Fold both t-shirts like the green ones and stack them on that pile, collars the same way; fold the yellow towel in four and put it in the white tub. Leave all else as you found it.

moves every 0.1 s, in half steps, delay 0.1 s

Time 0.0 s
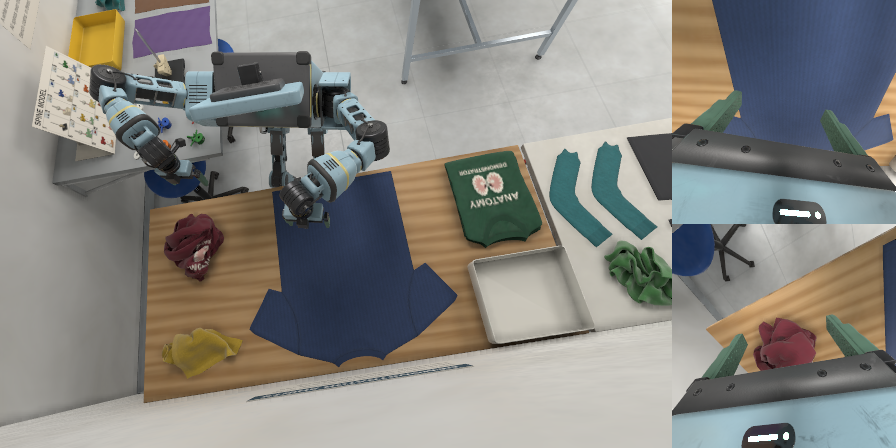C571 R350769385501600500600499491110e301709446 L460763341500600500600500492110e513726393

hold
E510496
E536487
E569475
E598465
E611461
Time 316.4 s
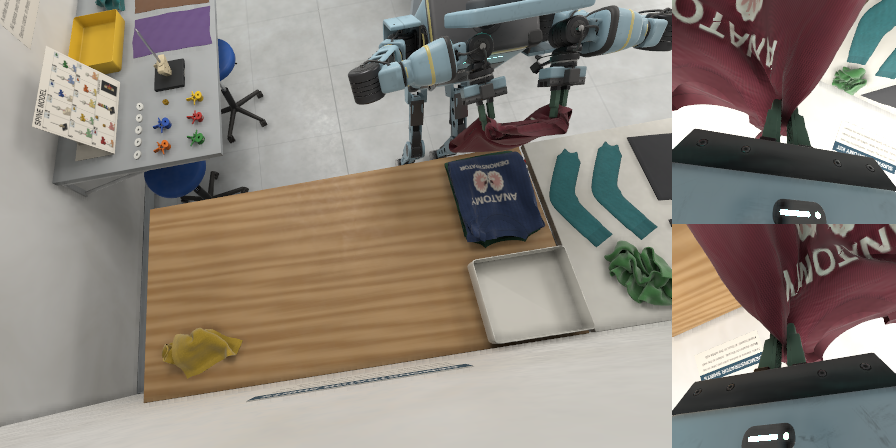C571 R598722395523559423597480514008e510705428 L646722403499559419597520514010e720707459

B495510500
B497508500
B498505500
B499503500
hold
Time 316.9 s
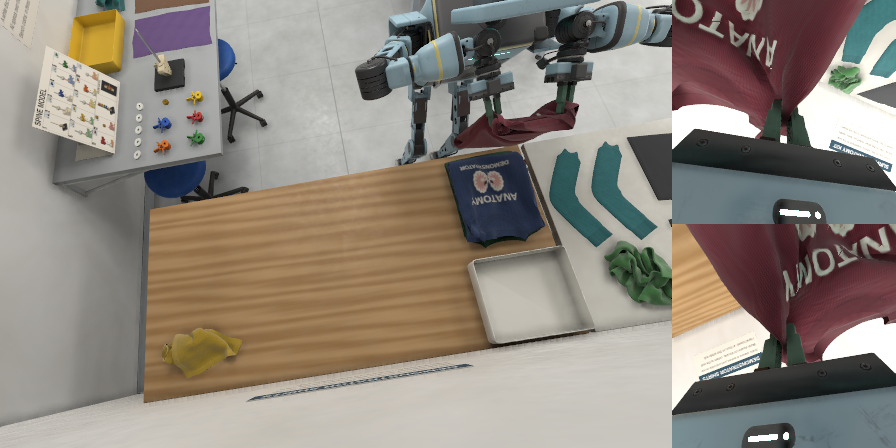C571 R602722398523559423597480514008e515705431 L651722405499559419597520514010e725707462

hold
hold
hold
hold
hold
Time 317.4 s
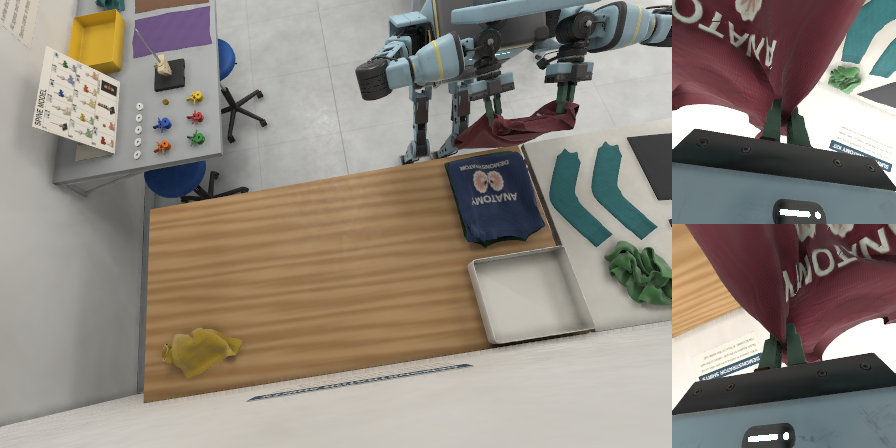C571 R602722398523559423597480514008e515705431 L651722405499559419597520514010e725707462

hold
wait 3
R497514504 L499514504
R497532508502500500500 L497532510502500500500
R495550509502498500500 L494550511
R494560511504498501500 L494560511504500501500
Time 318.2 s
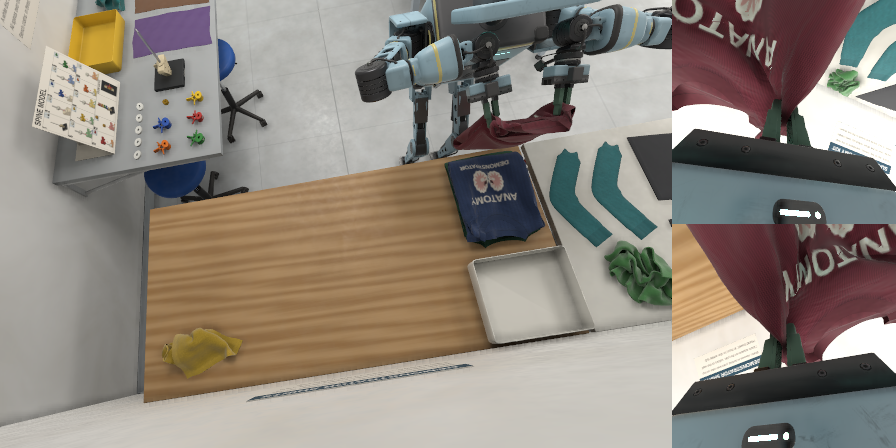C571 R602727399523560423597480514008e515706431 L650727407499560420597520514010e726708462

R495566509506498501500 L497566510506500501500
R497568506506498501500e493526493 L497568506508500501500e505524491
R497566504508498501500 L497566504508502501500e505524493
R498562498510498501500 L500562498510502501500e505528493
R501554480512498502500 L503556480512502502500e505528493
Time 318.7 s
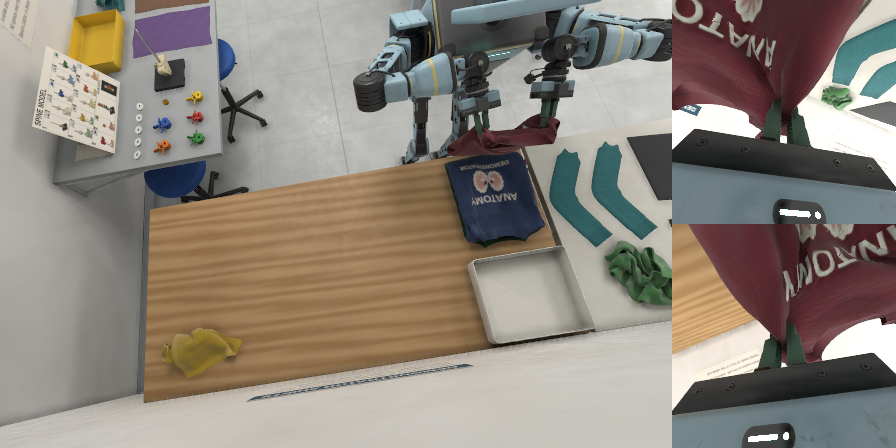C571 R601745401524564427597480515008e513714428 L649745409498564424597520515010e727715459

R503550462514498504500 L504550460512502502500e503530490
R505546450514498504500 L505544450512502502500
R505546446514496504500 L505544446514504500500
R505544448514496502500 L505544448514504500500
R503544452514498502500 L503546452514502502500
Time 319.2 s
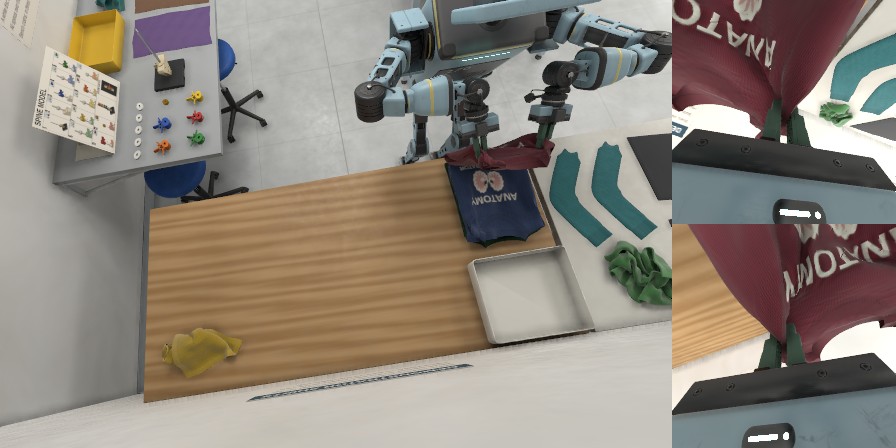C571 R602758390524574437597481515008e512722425 L651758397496574433597518515010e727723456

R502546454514498504500 L502546454514502502500
R504546454516496504500 L504546454516504502500
R504544454516496504500 L504546454516504500500
R504546456516498504500e517516490 L504546454516504500500e484516484
R504548456514498504500e522514489 L504546456514502502500e480514483
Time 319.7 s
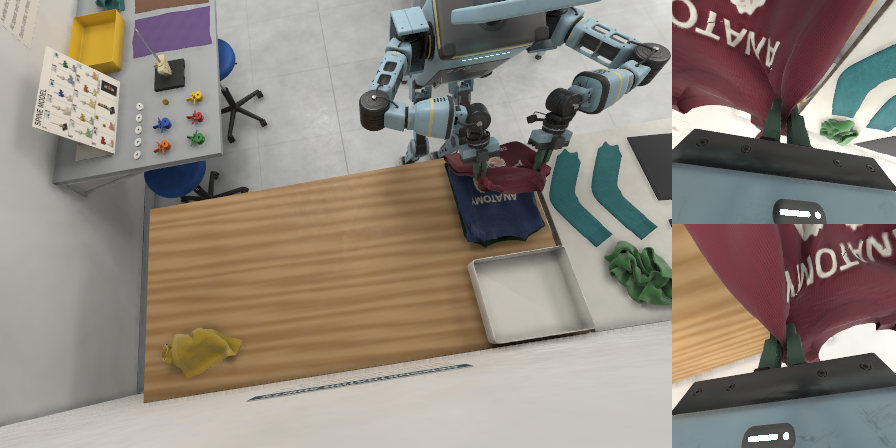C571 R603771377523583449597483515008e515729422 L651771384494583444597517515010e723730451

R504546456514498504500 L504544456514502502500
R504546456516498504500 L504546456516502500500
R502546458516498504500 L504544458516504500500
R502536468512498502500 L502538468512502502500
R503524478508498501500 L503524478506502501500
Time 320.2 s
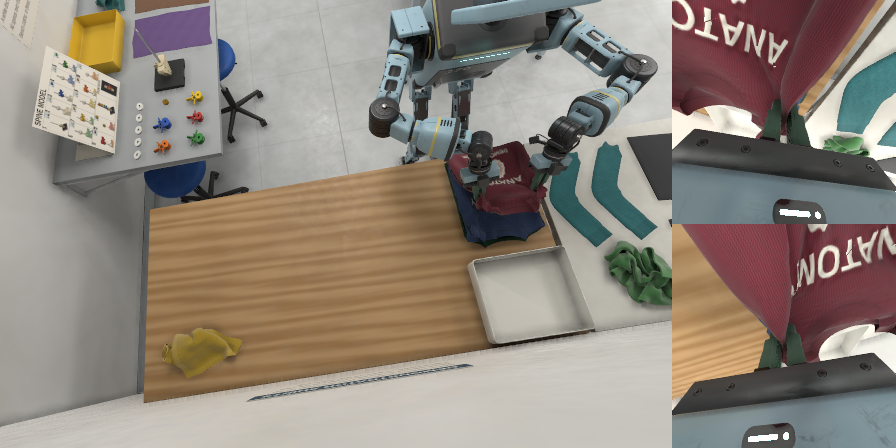C571 R604784365520590461598484514008e523735419 L653784372492590457598516515010e717735446

R501510490 L501510490
L500502498500500500500
L500500500
R498500500
hold
hold
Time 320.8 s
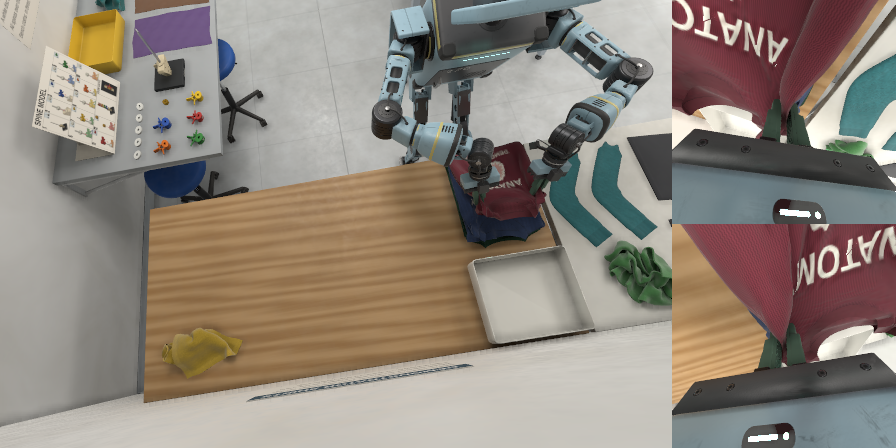C571 R604786363520591464598484514008e525736418 L653786370491591459598516515010e715737444

hold
L502498498
hold
hold
L500500500
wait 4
R501504492502498500500 L501506492504500501500
R500512484506498501500 L502512484506502501500
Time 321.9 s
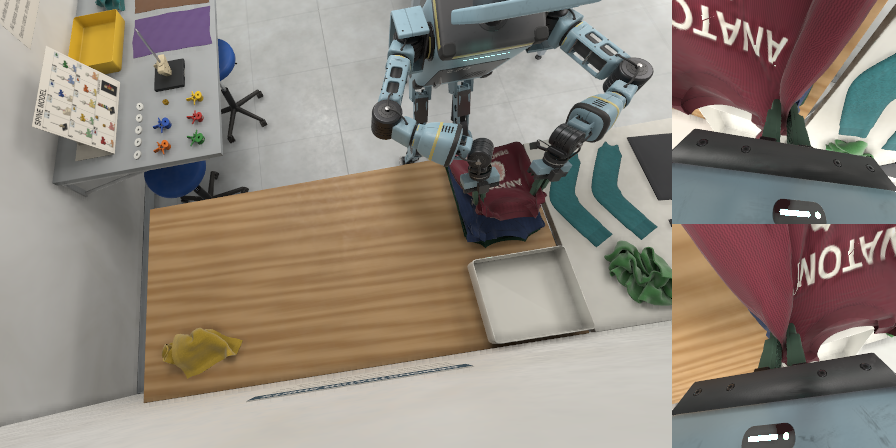C571 R604786363520591464598484515008e525736418 L653786370491591459598516515010e715737444

R501522476510498503500 L501522478508502501500
R500526470512498504500 L502528474512502502500
R502528470512498502500 L504530472512502502500
R500530472512498504500 L502530474512502500500
R499532478511498506500 L501534478514502498500
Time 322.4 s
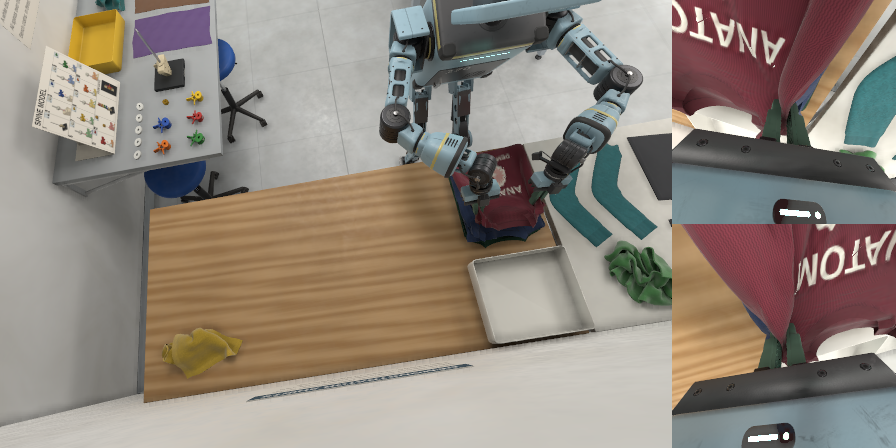C571 R605793356519594473598484515008e532740417 L654793364489594469598516515010e709741441

R500534482513498506500 L503534480514502498500
R500530488509498505500 L504530486510502497500
R501520494505498507500 L503520494506500497500e481500493
R498512498 L500510498
R500504500 L500504500500500498500
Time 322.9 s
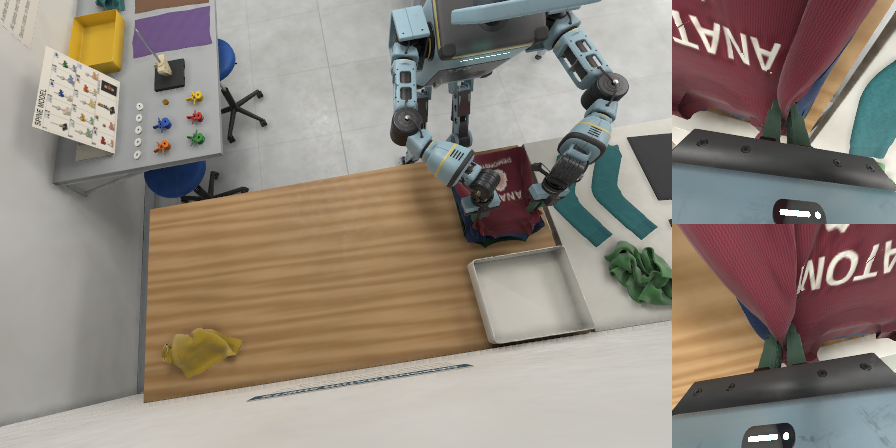C571 R605800352515597482598488516008e541743415 L654800360491597479598512515010e700744437

L500504500
hold
hold
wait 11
R500502498500500500535 L500500500500500500535
hold
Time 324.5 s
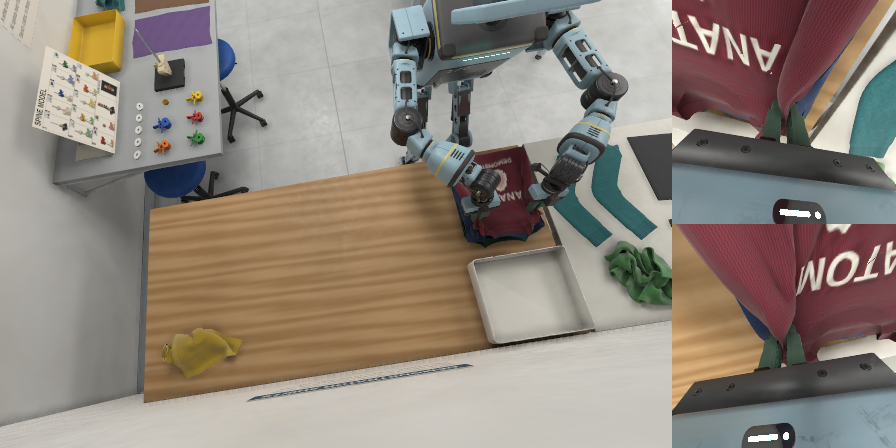C571 R605800353515597482598488516008e541744415 L654800360491597479598512515010e699743437

hold
hold
hold
R494498499 L506500501
R484496498500502502500e490490501 L518498502500500498500
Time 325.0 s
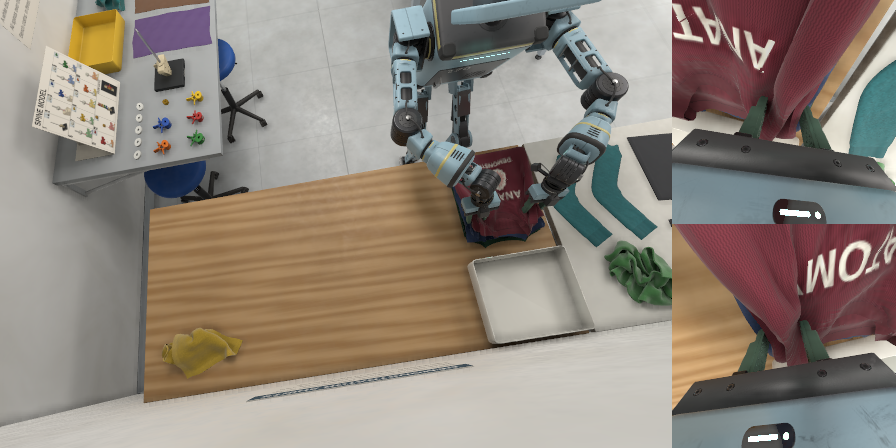C571 R605800352515597482598488515043e541744415 L654800360491597479598512515045e699743437

R470492496499502506500e486486502 L530492504501500494500
R460490494499502508500e482486501 L540488506501500490500
R454486494499500510500 L546486504501500490500
R452484493501500510500 L546486506501500490500
R458476494499500508500 L542474506499500492500
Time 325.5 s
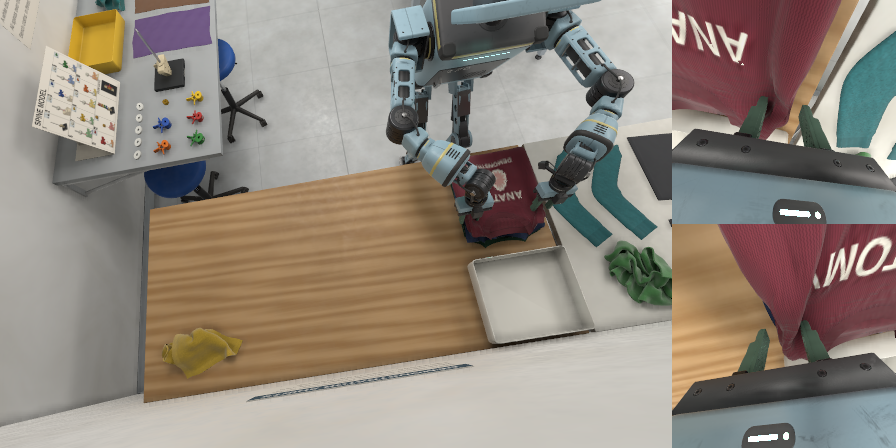C571 R596798351509598481599494515044e537741416 L662798361497598480599506515045e703742439

R464470497497500506500 L535470507499500494500
R472464500497500506500 L529464508499500496500
R474462500495500503500 L523460509499500496500
R476460501496500501500 L521462511497500495500
R477460503496500501500 L518462513494500497500
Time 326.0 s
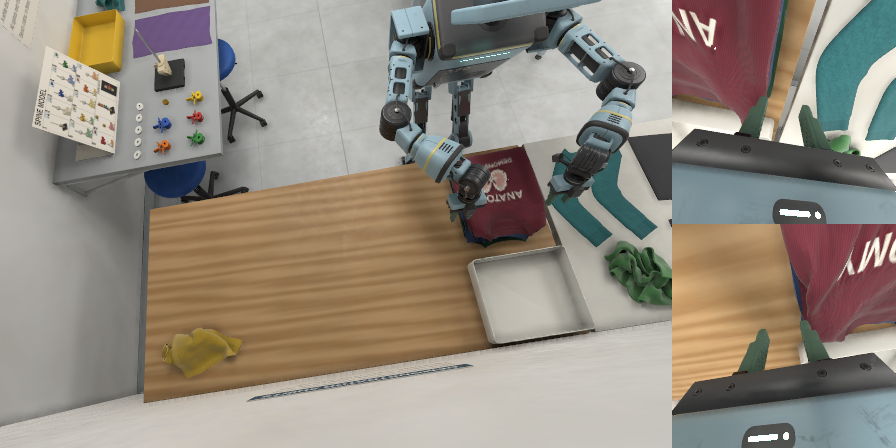C571 R587789351504598479599499515043e531736417 L672789363503598478599501515045e709737441

R481460507494500499500 L518460513494500499500e528476518
R481460509494502499500e468476512 L516460514496500499500e522472517
R480460513494500499500e470472512 L514458518496500499500
R482458514494500499500 L514458518494500499500
R486470514496500499500 L512470518496500499500
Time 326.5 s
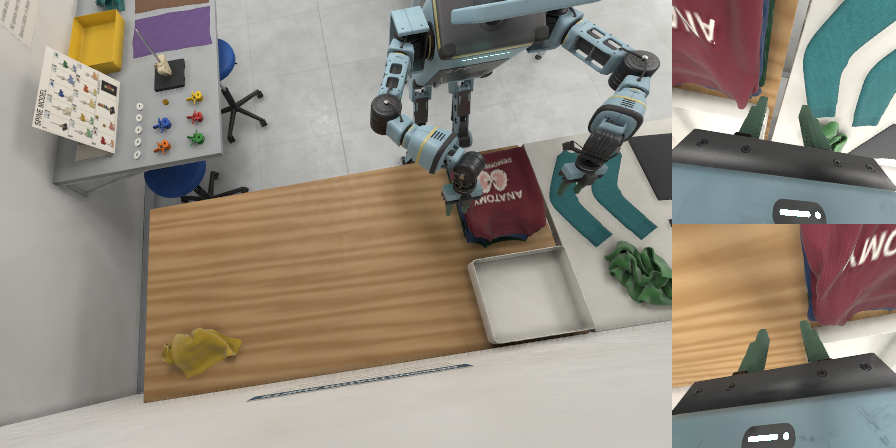C571 R581778353504596473599500515043e523730420 L676778367504596473599500515045e716730446

R490472511 L506474513496500499500
R493486507 L503484506
R498496502500500500500 L502494502
R500500500
hold
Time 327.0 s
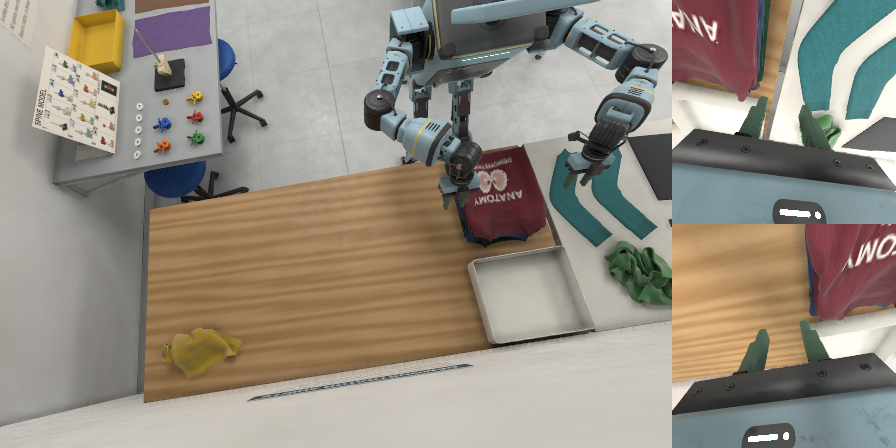C571 R579772355504596471599500515043e519728421 L678772370505596471599500515045e720728449

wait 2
B501498500
B501496500
B502494500
B503493500
B503491500
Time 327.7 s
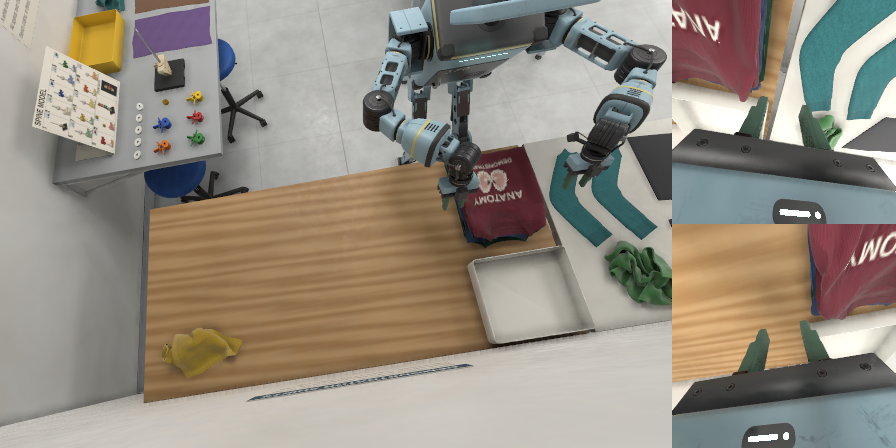C571 R577772354504596471599500515043e518728421 L677773369504596471599500515045e718728448

B504489500
R500500500 B505487500
B505485500
B505483500
B506482500
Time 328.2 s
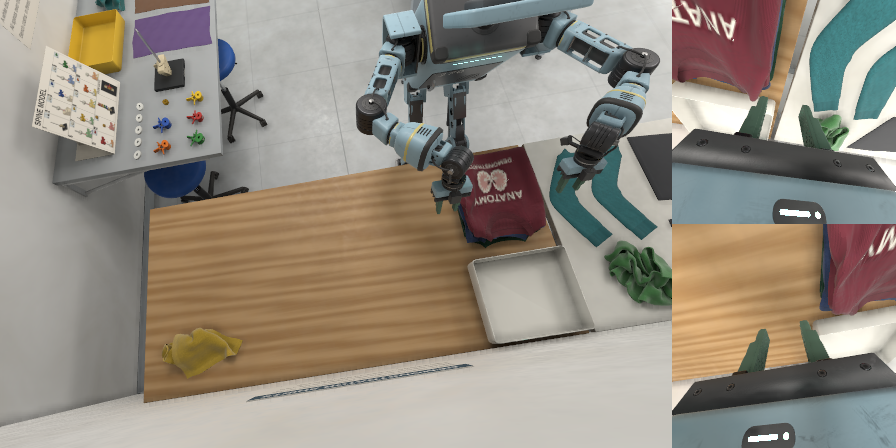C571 R572772351504596471599500515043e512728417 L671773366504596471599500515045e712728445

B507480500
B508479500
B508477500
B509475499
B509474500
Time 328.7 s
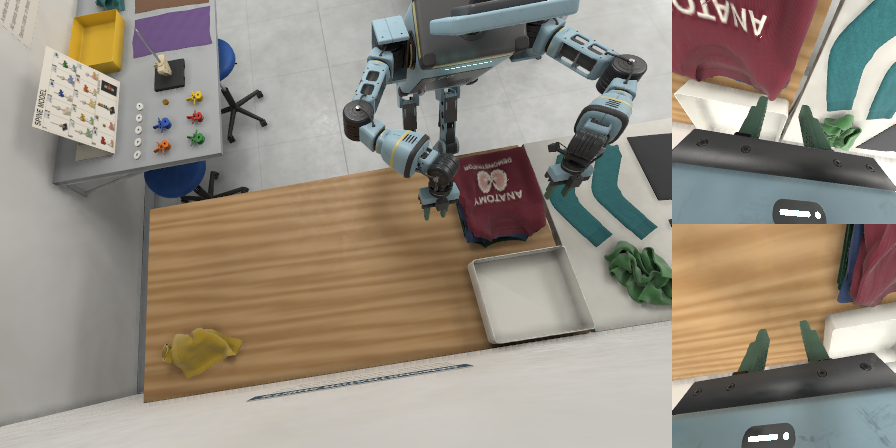C571 R561772346504596471599500515043e501728412 L660773361504596471599500515045e702728439

B509473500
B510471500
B511470500
B511469500
B511468500
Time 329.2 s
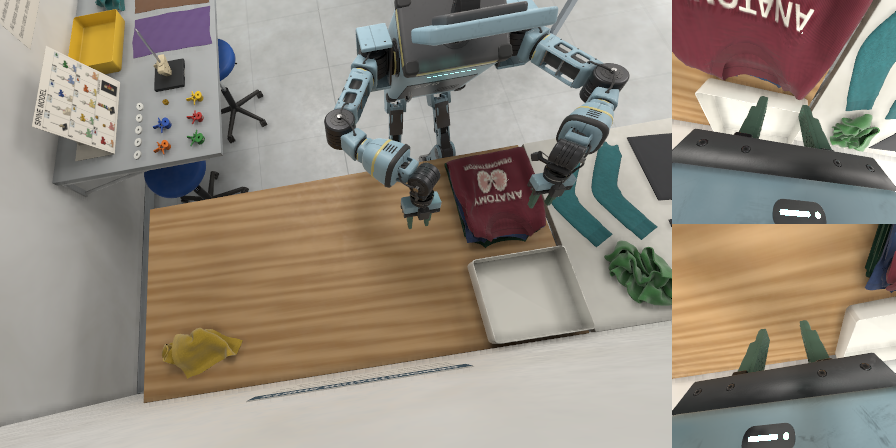C571 R547772339504596471599500515043e487728405 L646772354504596471599500515045e687728432

B512466499
B512465499
B512464500
B513464500
B513463500
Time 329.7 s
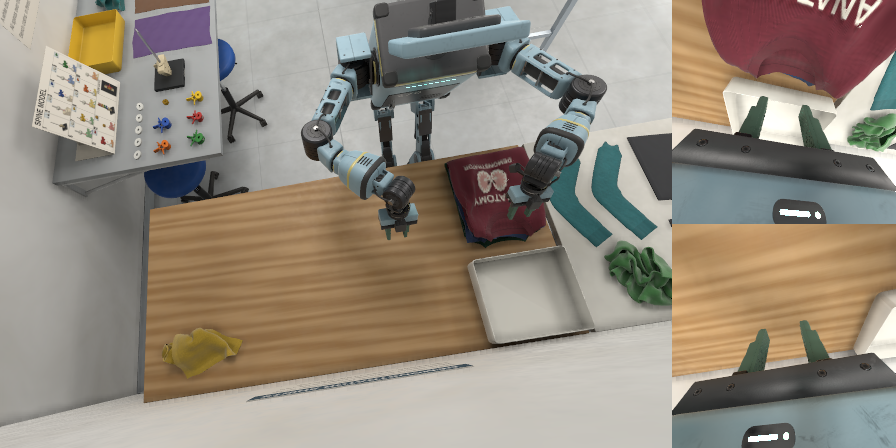C571 R529773330504596471599500514043e469728396 L628773344504596471599500515045e670728423

B513462500
B513461500
B514461500
B514460500
B514460500
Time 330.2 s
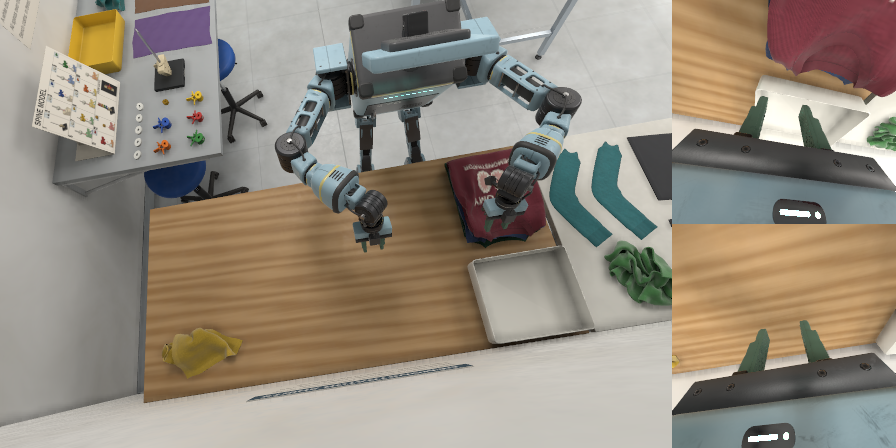C571 R509772320504596471599500514043e449728386 L608772334504596471599500515045e650728413

B514460500
B514460499
B514459499
B514459500
B515459500
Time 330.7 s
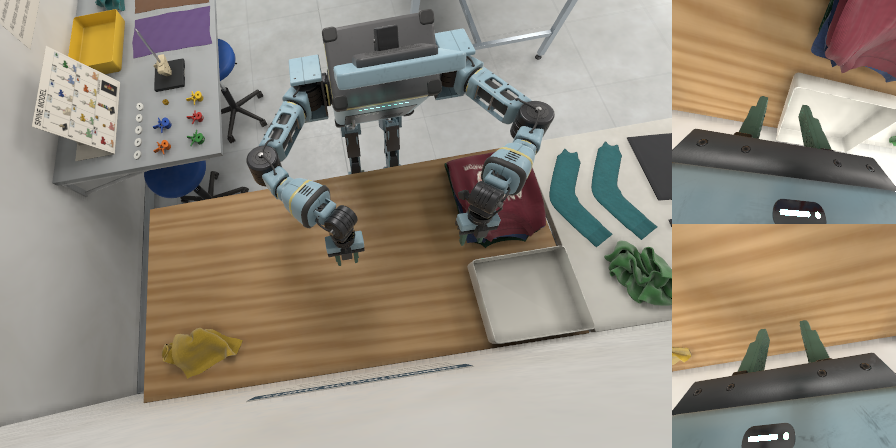C571 R488772309504596471599500514043e428728375 L587773324504596471599500514045e629728402

B515460500
B514460500
B513460500
B514460500
B514461500
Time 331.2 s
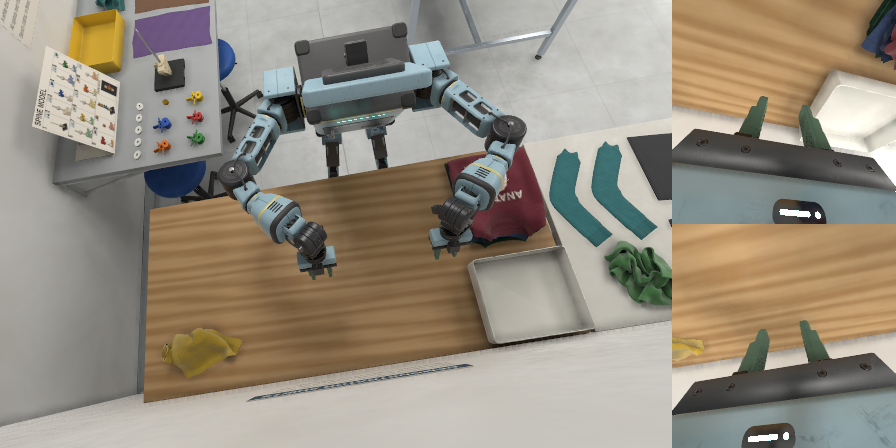C571 R467773298504596471599500514043e407728365 L566773313504596471599500514045e608728391

B513461500
B513462499
B513463499
B513464500
B513464500
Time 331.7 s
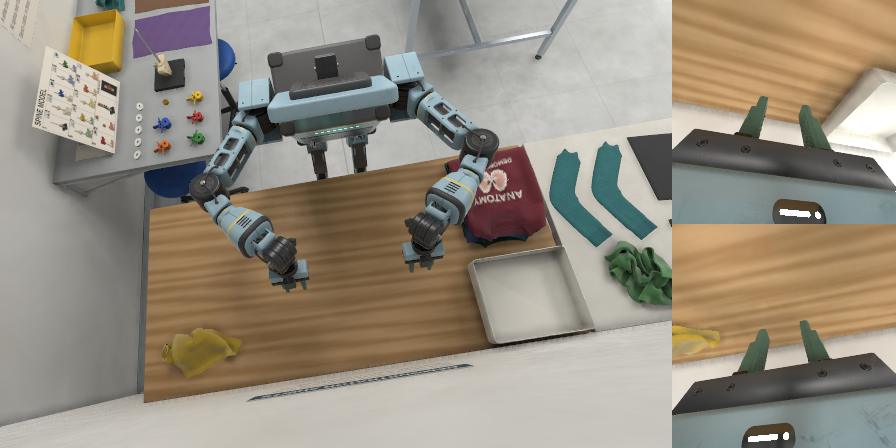C571 R447772288504596471599500514043e387728355 L546772303504596471599500514045e588728381

B512465500
B512466500
B511467500
B511469500
B510470500
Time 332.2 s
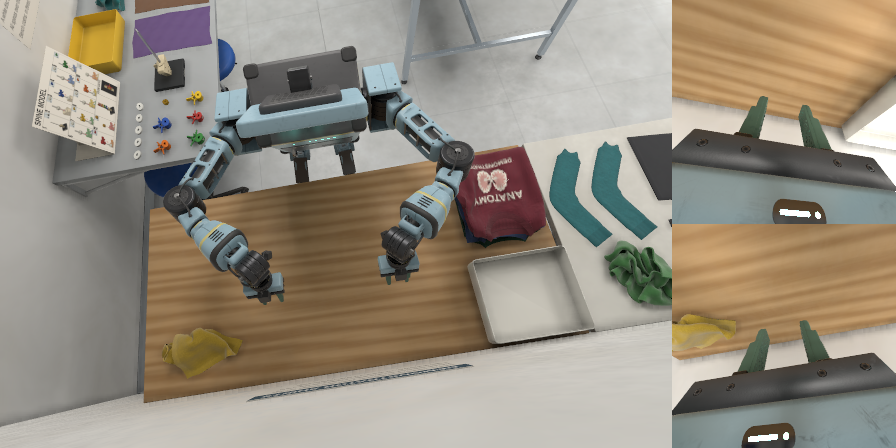C571 R429772279504596471599500514043e369728346 L528772294504596471599500514045e570728372

B510471500
B510472500
B509474500
B509476500
B508477499
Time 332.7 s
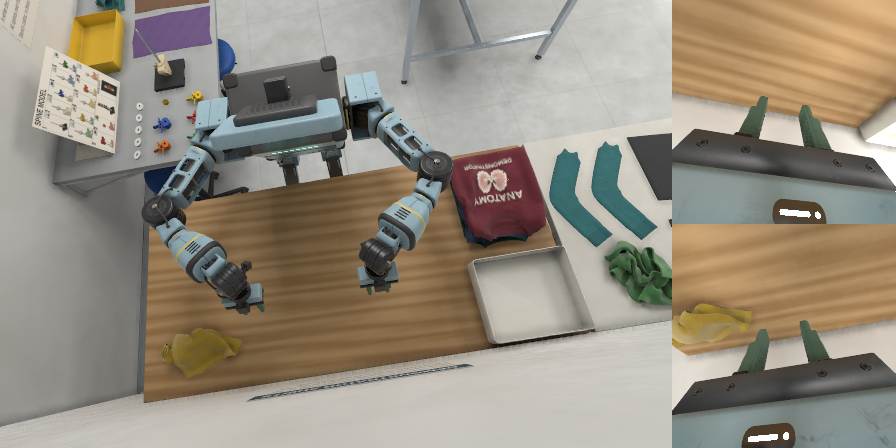C571 R414773272504596471599500514043e355728338 L513773286504596471599500514045e555728364

B507478499
B507480500
B507482500
B506484500
B505485500
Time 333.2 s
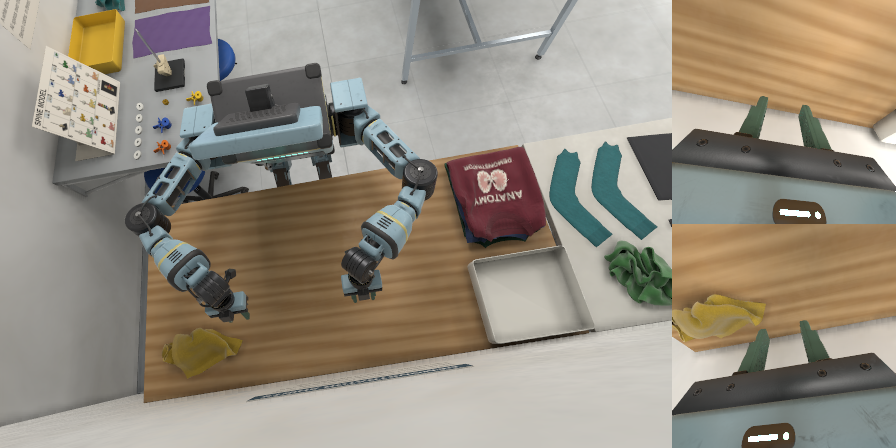C571 R403772266504596471599500514043e344728333 L502772280504596471599500514045e544728359

B504487500
B504488500
B503490500
B503492500
B502495500
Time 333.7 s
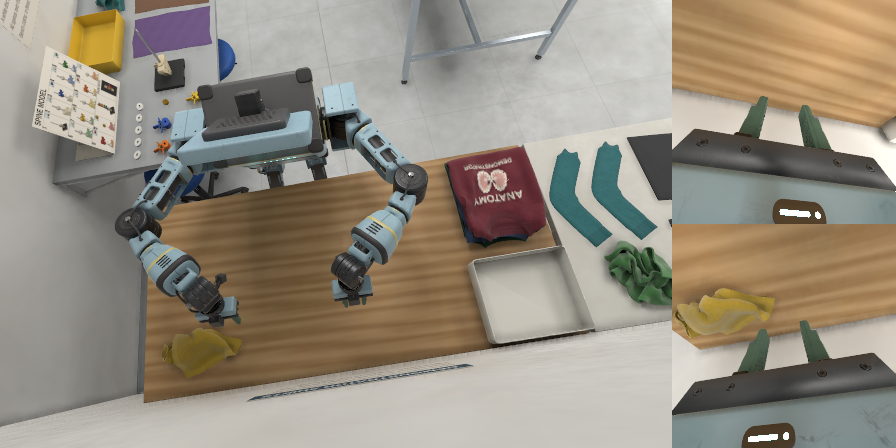C571 R396772263504596471599500514043e337728330 L495773277504596471599500514045e538728356

B501497500
B501498500
hold
hold
hold
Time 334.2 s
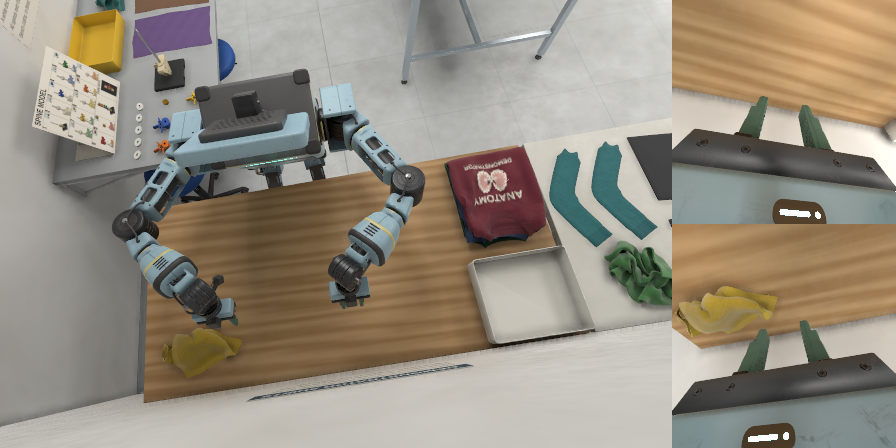C571 R395772262504596471599500514043e335728329 L494772276504596471599500514045e536728355

hold
hold
hold
B500500499
B499499490
B496498474
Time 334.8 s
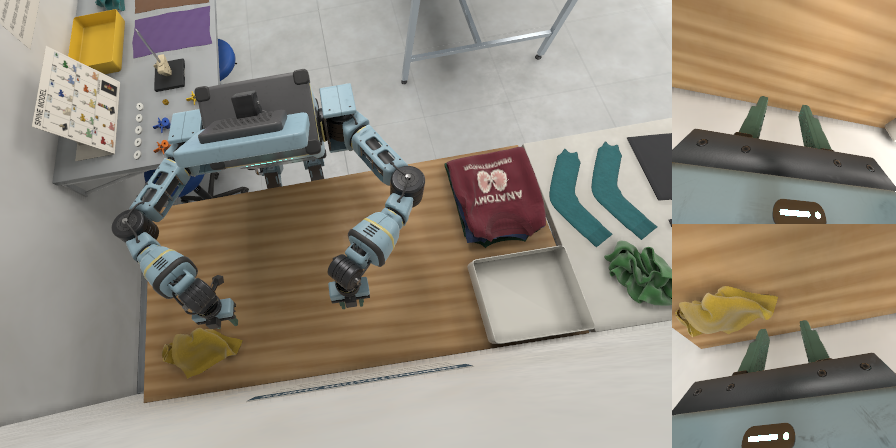C571 R394772262504596471599500514043e335728329 L493773276504596471599500514045e536728354

B494496456
B493495444
B492495438
B492496440
B493496448
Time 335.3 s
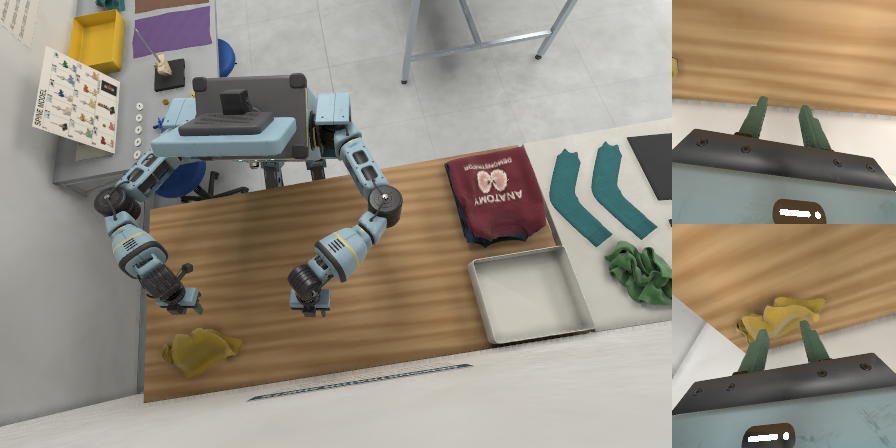C571 R360773274499596471600500495043e317728348 L460773269499596471600500495045e520728340

B495497462
B497498480
hold
hold
hold
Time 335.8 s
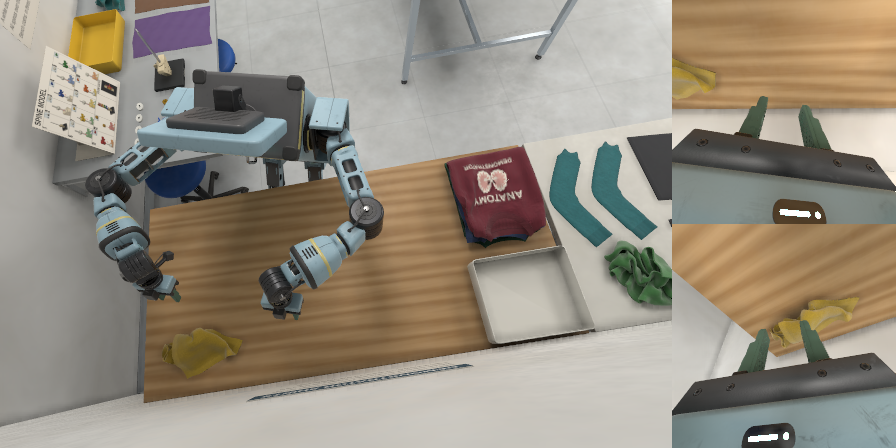C571 R345772283496596471599500486043e306728364 L444772268496596471599500486045e506728331

hold
hold
hold
hold
L479506495496502501496
L454514491492506501500
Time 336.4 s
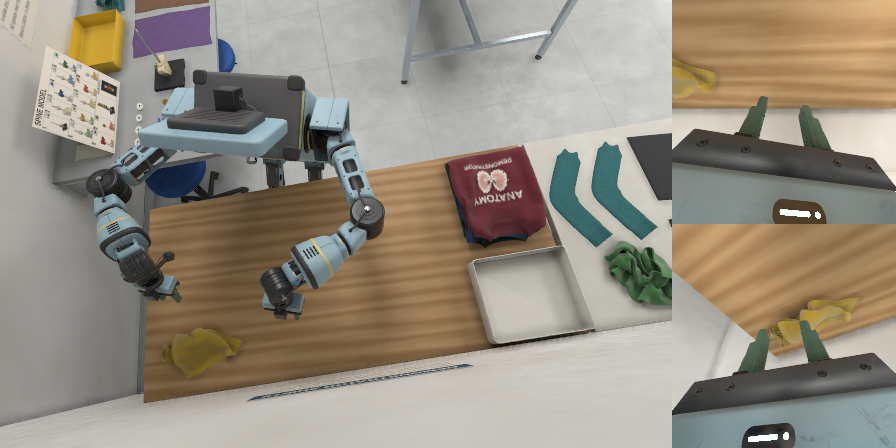C571 R345772283496596471599500486043e307728363 L444773268496596471599500486045e507728332

L431524486488508502500
L418530480484508504500
L414534479483510505500
L416538481482510503500e444514489
L418542480484510504500
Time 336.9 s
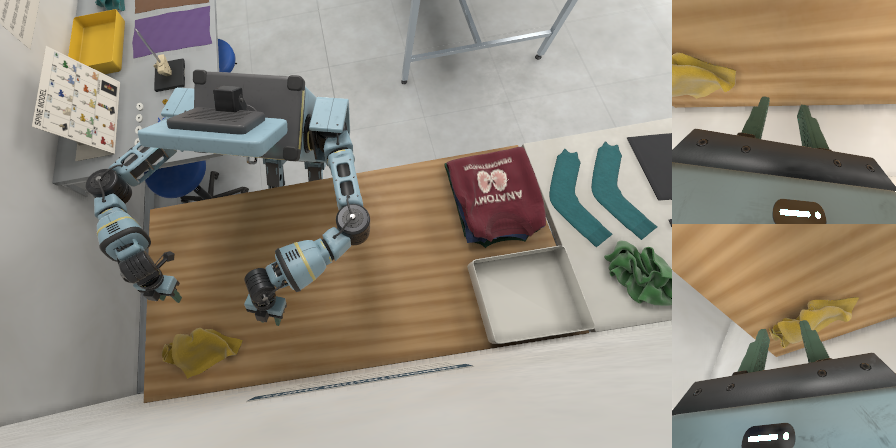C571 R345772283496596471599500486043e307728363 L426779264491591460598500479041e495733328

L422542480486510504500
L424548479486508504500
L426552479488508504500
L428558479488508504500
L434558480488506504500
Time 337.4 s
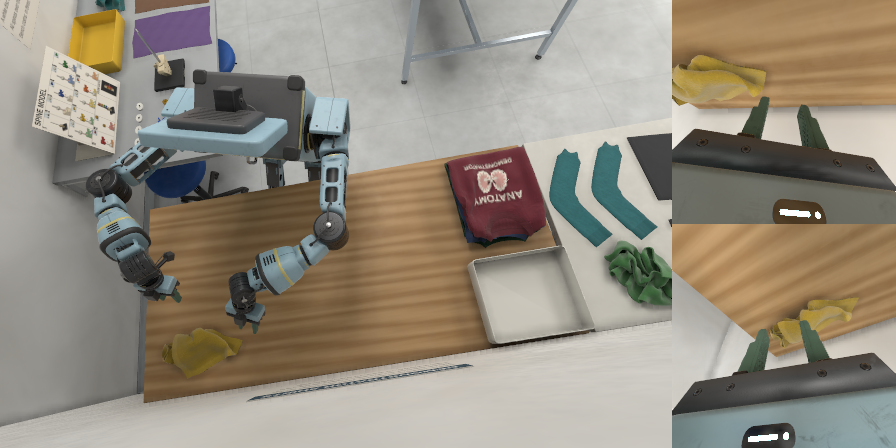C571 R345772283496596471599500486043e307728363 L404792259484585450596500470041e478740326

L449548484490504504500
L466534489494504501500
L485518494
hold
hold
